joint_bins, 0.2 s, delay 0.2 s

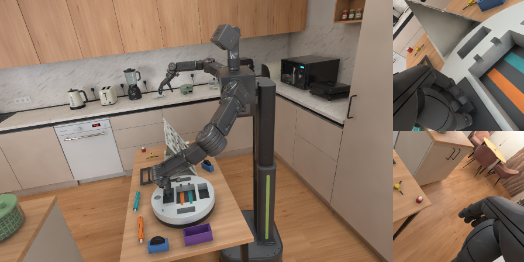R joints 119 73 -123 64 127 -62 -49, 537 -524 1225, 0 0 -100, 86 51 0, 81, tips 13 -10 103, 18 89 104, 3 90 105, -11 90 102, -24 88 86. L joints 55 65 -90 80 124 -48 -94, 440 336 929, 3 3 -100, -12 99 3, 10, tips 12 -27 105, 20 -50 105, 5 -49 105, -8 -36 47, -18 -35 43. Torso joints 903. Base. Camera 186 1238 1661, 8 -91 -41, -99 -4 -11

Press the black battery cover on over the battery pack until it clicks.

128 128 128 128 128 128 128 255 128 128 128 128 128 128 128 128 128 128 128 128 128 128 128 126 127 128 127 128 129 127 0 130 121 124 128 130 127 128 131 125 128 128 128 128 128 128 128 128 128 128
